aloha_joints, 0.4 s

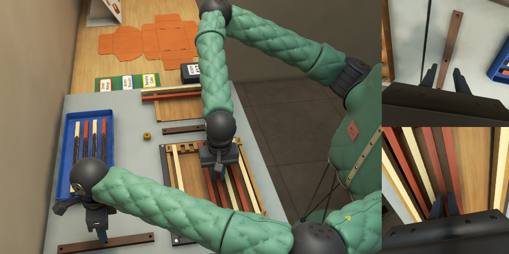R joints 114 26 -105 114 -71 78 -5, 635 33 39, -1 0 -100, 100 -3 -1, 13. L joints 108 27 -106 66 -73 89 36, 980 188 76, 0 0 -100, -2 -100 0, 40. Torso joints 448. Camera 865 814 966, -14 -73 -67, -98 18 0
[1.880, 0.475, -1.852, 1.157, -1.271, 1.552, 0.626, 0.36, 1.996, 0.459, -1.835, 1.992, -1.246, 1.365, -0.091, 0.12, 0.448]

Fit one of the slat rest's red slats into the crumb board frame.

[1.881, 0.476, -1.852, 1.158, -1.271, 1.551, 0.627, 0.36, 1.995, 0.463, -1.834, 2.000, -1.257, 1.358, -0.086, 0.06, 0.448]
